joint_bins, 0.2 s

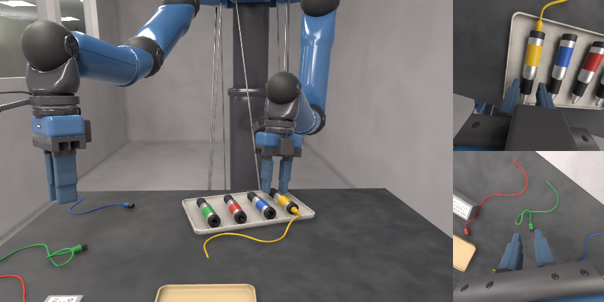R joints 5 56 42 1 -93 -144, 739 -268 969, 9 1 -100, -64 -76 -6, 24. L joints -19 7 110 1 -107 43, 475 75 893, 16 -7 -98, 38 -92 13, 32. Torso joints 693. Camera 1213 42 1158, -97 -10 -24, -10 99 -1

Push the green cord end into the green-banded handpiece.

128 129 125 128 130 128 66 117 144 125 126 116 139 87 128
